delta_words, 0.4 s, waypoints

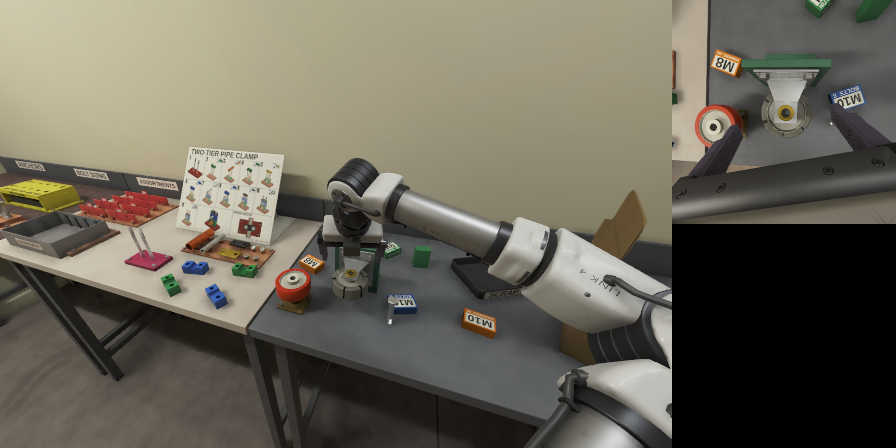R 35 339 454, 3 91 41, 100 0 -7, 110. Base. Camera 515, 0 49 87, 100 0 0

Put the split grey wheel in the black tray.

R down 99 away 18 tipaway 0 B500500500
